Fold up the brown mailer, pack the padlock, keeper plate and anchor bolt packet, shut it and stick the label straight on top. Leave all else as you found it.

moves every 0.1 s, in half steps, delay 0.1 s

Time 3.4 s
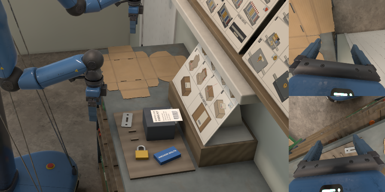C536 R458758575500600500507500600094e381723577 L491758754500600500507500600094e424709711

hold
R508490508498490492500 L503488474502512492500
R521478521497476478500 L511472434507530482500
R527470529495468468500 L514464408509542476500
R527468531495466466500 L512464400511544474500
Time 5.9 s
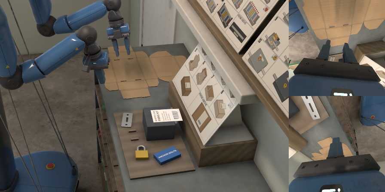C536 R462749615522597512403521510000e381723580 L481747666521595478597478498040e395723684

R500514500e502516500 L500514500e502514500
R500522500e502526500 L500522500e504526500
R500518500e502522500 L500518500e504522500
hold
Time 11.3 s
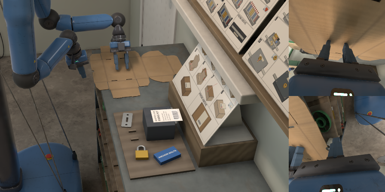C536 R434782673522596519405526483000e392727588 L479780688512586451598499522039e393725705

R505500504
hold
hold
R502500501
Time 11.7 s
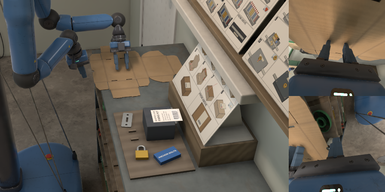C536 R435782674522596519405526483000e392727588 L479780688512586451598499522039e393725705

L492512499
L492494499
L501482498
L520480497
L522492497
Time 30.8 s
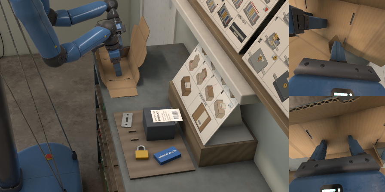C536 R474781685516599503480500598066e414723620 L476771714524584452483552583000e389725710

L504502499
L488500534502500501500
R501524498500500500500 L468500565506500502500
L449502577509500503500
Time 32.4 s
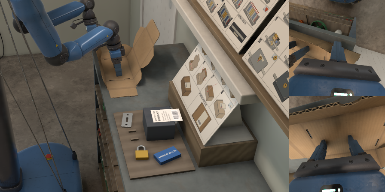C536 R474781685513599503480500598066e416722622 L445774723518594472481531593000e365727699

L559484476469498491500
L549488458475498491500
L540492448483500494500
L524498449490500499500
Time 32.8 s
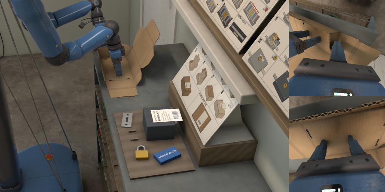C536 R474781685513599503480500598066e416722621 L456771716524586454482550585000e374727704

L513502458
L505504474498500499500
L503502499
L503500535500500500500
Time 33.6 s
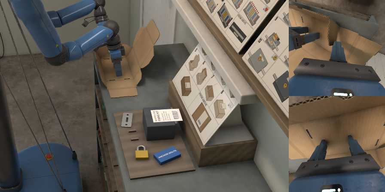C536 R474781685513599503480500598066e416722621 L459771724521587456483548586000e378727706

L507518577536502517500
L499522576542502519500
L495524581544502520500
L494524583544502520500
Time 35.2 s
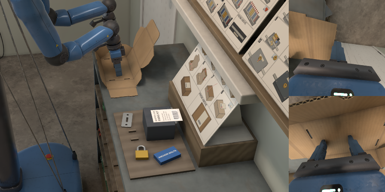C536 R474781685513599503480500598066e416722621 L459782751499600505480494598000e389725711

L507502492499500502500
L505492491
L506482489496500499500
L507476487491500497500
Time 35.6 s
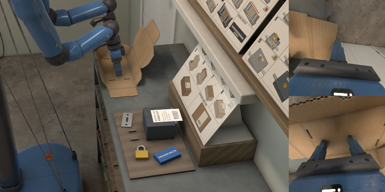C536 R474781685513599503480500598066e416722621 L459781751499600507479493598000e389725711

L509472482486500493500
L510470478480500484500
L510472472474500478500
L512478466470498477500
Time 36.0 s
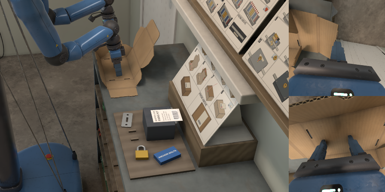C536 R474781685513599503480500598066e416722621 L459774748507600496479505598000e388726711

L512484460468498476500
L513480456469496479500
L513468458471496481500
L515462450470496483500
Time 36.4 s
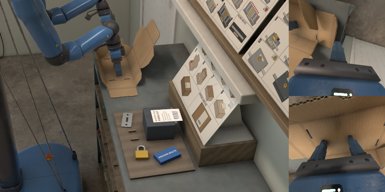C536 R474781685513599503480500598066e416722621 L462766738526593473481532593000e382727710

L517462440471496486500
L518468430477496486500
L520478424485496488500
L520490424493496491500
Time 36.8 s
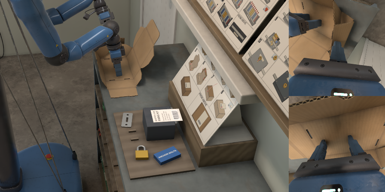C536 R474781685513599503480500598066e416722621 L464760726536585461482548586000e379727707

L518500430498496493500
L517510440500496494500
L514516454499498496500
L509516475501500498500
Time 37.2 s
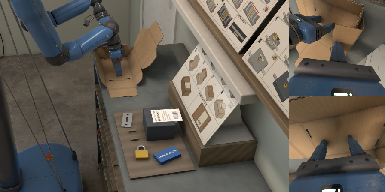C536 R474781685513599503480500598066e416722621 L467759711542582461482550585000e373727703

L505508498
L500488525504500506500
L495468545512502508500
L495456545520500505500
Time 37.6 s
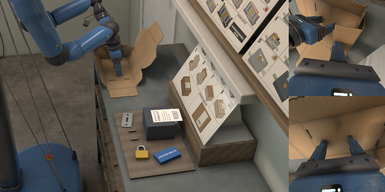C536 R474781685513599503480500598066e416722621 L467756713540584464482546587000e373728703

L497450537525498500500
L498446529531498496500
L500448525531496496500
L502470518518496498500
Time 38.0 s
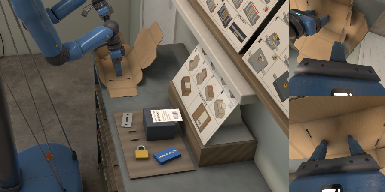C536 R474781685513599503480500598066e416722621 L465746719542589481481529594000e374727703

hold
hold
L504502501
R499516496500500500476
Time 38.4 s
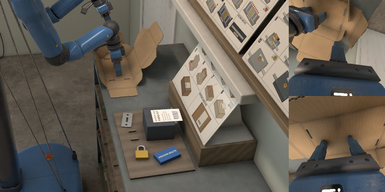C536 R474781685513599503480500598066e416722621 L465743720543589486480524595000e375727703

R498480489509500499500
R497438480517500500460 L504504495502500501517
R501412473522500499460 L510514461509502505500
R506416460524500498460 L514530424516502510533
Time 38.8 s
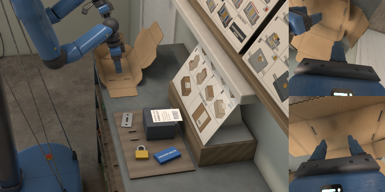C536 R474772682513599511480492598066e413724617 L467744719542590487479523595000e374728703

R519448435527500501500 L515544416518502515500
R535484413528500504500 L513556428517502519540
R543502407531500502500 L513574452513502524536
R547506410531500502460 L510586472509502529532
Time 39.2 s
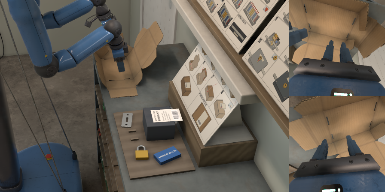C536 R479763666512594532481471594051e408726606 L469755702530595499479507598031e377727702

R553510421529502502460 L503586484506502525500
R565516436530504500471 L499580491502502518514
R579526469529504497500 L499572496501500509500
R587534499527506497500 L499566497
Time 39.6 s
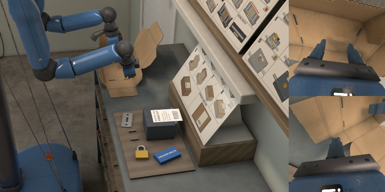C536 R495767650512582555483447583000e410726600 L471775699513599503480500598066e384727702

R584538519524506498500 L500554500
R570536531522504499500 L499538502
R531530545513496507500 L499526502
R491522554504490512500
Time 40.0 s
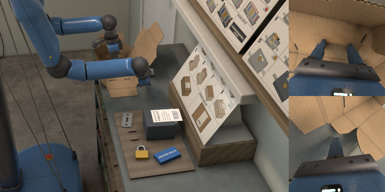C536 R508774656512573568485434574000e424723602 L470781699514599503480500598066e383727702

R461510533500492511500
R444500503498494506500
R440494496490496503500
R448488503482496502500
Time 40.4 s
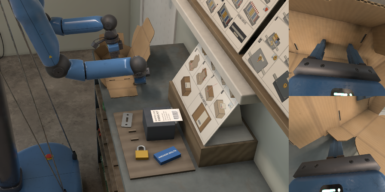C536 R497774659505575566484435575000e417725602 L470781699513599503480500598066e384727702

R454488516476496502500
R460490528478496503500
R465492545487496502500
R470494555
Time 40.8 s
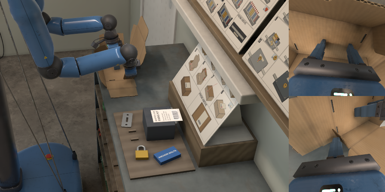C536 R489772664503583555483446583000e413726603 L470781699513599503480500598066e384727702

R484498556
R498502548
R503504529
R504502506
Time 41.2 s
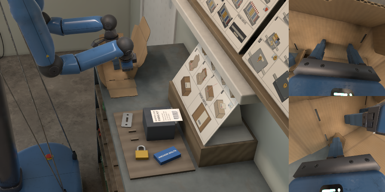C536 R485771674503584554482447583000e413726606 L470781699513599503480500598066e384727702

R502500465497500501500
R498500427494500500500
R485502412488500498500
R471504409482500498500
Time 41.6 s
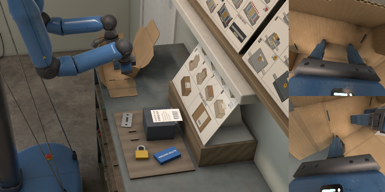C536 R484771664503586552482450585000e410726603 L470781699513599503480500598066e384727702

R454508414475498498500
R440510424470498500500
R425510442472498501500
R414510461477498500500
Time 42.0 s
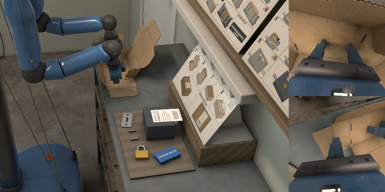C536 R469772645504594533480469593000e394727596 L470781699513599503480500598066e384727702

R413512488483500500500
R423514513489500500500
R468514537
R518512551504500499500
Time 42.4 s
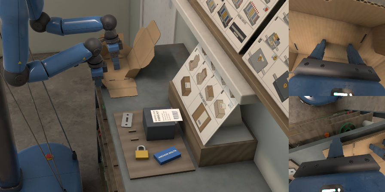C536 R453775646505597524480477595000e384726590 L470781699513599503480500598066e384727702

R550500543516500502500
R562488528528502504500
R556486535533502503500
R545486548531502502500
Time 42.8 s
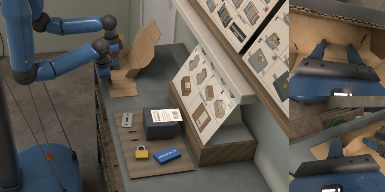C536 R464773655504591541481460590000e391727595 L470781699513599503480500598066e384727702

R530488559525500502500
R518492564518500502500
R503498558510500501500
R492502546
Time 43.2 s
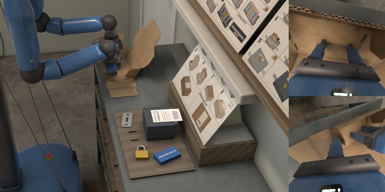C536 R467771667503584554482448583000e397727598 L470781699513599503480500598066e384727702

R493504525
R503502503
R517500470499500502500
R529500442495500502500
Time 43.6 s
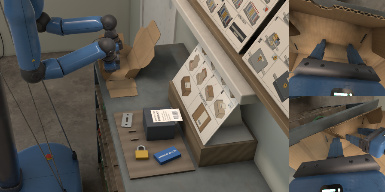C536 R467771669503584554482447583000e397727598 L470781699513599503480500598066e384727702

R544504429489498502500
R555508428480498502500
R549512433470498500500
R537518432460498501500
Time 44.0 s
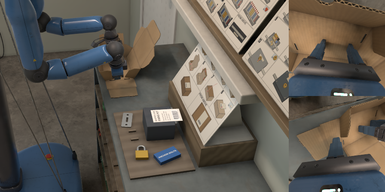C536 R476772654501590545482456588000e400727599 L470781699513599503480500598066e384727702

R532524428453498500500
R529526423451498500500
R529526423451498500500
R528524427453498500500
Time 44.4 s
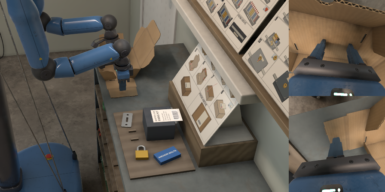C536 R483777635501600508480492598000e408727602 L470781699513599503480500598066e384727702

R518516455470500500500
R507506486
hold
R504502501
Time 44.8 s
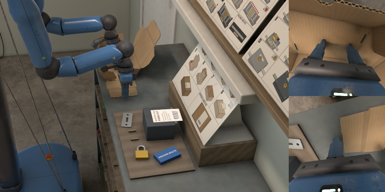C536 R484779629501600495480505598000e410726603 L470781699513599503480500598066e384727702

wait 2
R506504502
hold
R506504500
hold
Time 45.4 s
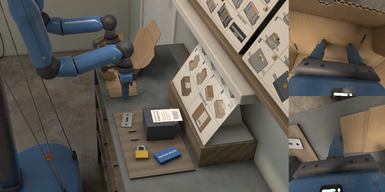C536 R485779629501600495480505598000e410726603 L470781699513599503480500598066e384727702

hold
hold
R501514509 L499522502
R500526513
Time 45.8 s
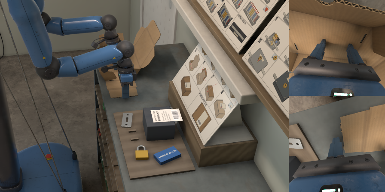C536 R485780630501600495480505598000e410726603 L470781699513599503480500598066e384727702

R501520509 L499520502
R502508505
R502506513
R499506521
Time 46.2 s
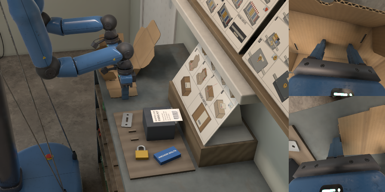C536 R484782631501600495480505598000e410726603 L470781699513599503480500598066e384727702

R500506519
R501504515
R502496513
R501484515
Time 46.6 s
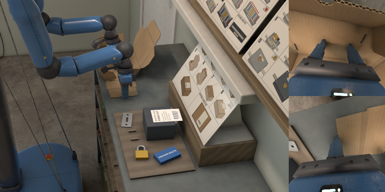C536 R484782632501600494480507598000e411726604 L470781699513599503480500598066e383727702

R500472519509500499500
R498468525516500497500
R498468529525500494500
R496472535535500491500
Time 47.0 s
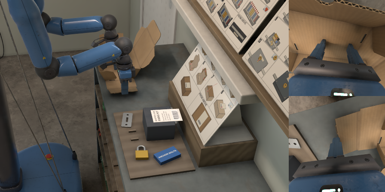C536 R484775634504600503481498598000e409726602 L470781699513599503479500598066e383727702

R496478541539500491500
R495484545538500490500
R493480549537502492500
R493468549536504494500
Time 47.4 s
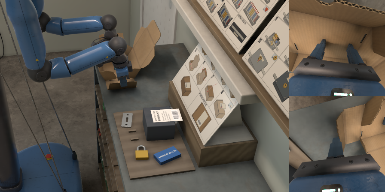C536 R482769643512595529480473594000e402727599 L470781699513599503479500598066e383727702

R492462552535504498500
R489460560532504499500
R487468572525504496500
R486478580517504495500
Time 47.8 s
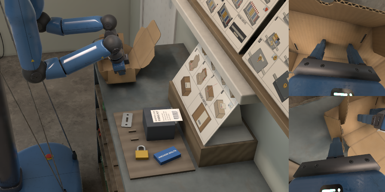C536 R479761656516585549482453587000e398728598 L470781699513599503479500598066e383727702

R487488578510504495500
R487500572505504493500
R491510562502502494500
R493514549501502496500
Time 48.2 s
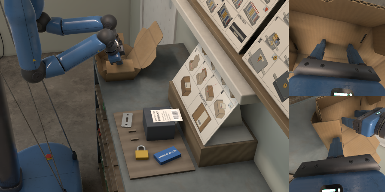C536 R476759671522582553482450585000e398727598 L470781699513599503479500598066e383727702

R497514527
R502506505
R508488477493498502500
R513468458485498501500
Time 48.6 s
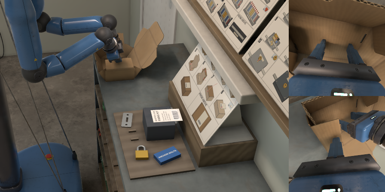C536 R475759674523582552482451585000e398727599 L470781699513599503479500598066e383727702

R512456460480500497500
R512450466476502489500
R510446472474504484500
R509448475474500484519
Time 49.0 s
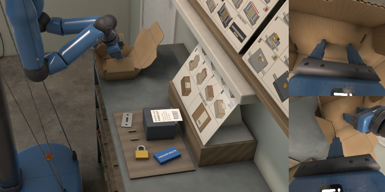C536 R477749666528588539481465592000e400727600 L470781699513599503479500598066e383727702

R509476486476474485500
R507506498479446488538
R506518502480434491500
R503518503482432491540
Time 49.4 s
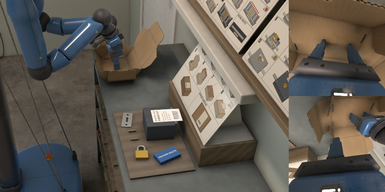C536 R478745663529590532453484587002e403727602 L470781699513599503479500598066e384727702

R503518503482432491540
R504518501482432491540
R505518504482434490537
R503520503482434490538
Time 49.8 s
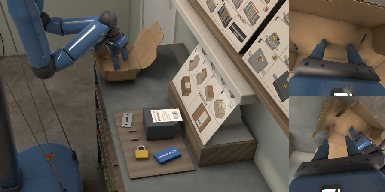C536 R478749664519593531415499553059e406727604 L470781699513599503479500598066e383727702

R504522501484432492500
R505528498488432498500
R506544489497434508500
R507552486505438515500
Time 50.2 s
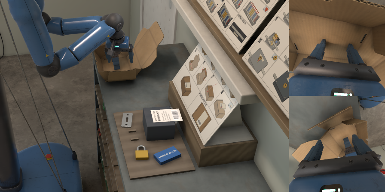C536 R478756663503595530400504497090e412726607 L470781699513599503479500598066e384727702

R506536489505462510500
R505512498503488503500
hold
hold
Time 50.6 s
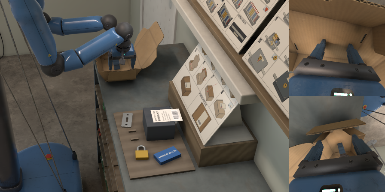C536 R479761662493594532402500480090e414725607 L470781699513599503479500598066e383727702

hold
hold
R501518504497500501504
R500530506497500501484
R499526508
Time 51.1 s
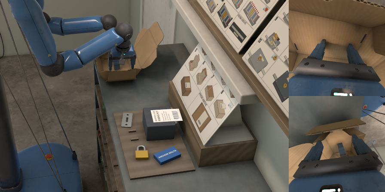C536 R478762662493595532402500480090e414725607 L470781699513599503479500598066e383727702

R499516510500500500470
R497516516
R498516525499498502469
R498514529
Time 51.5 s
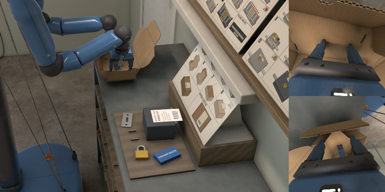C536 R477765664494595531402500480064e414725608 L470781699513599503479500598066e383727702

R497512527 L500514500500500500489
R498512518 L499474502
L498428506499500497485
L501400515495500485500
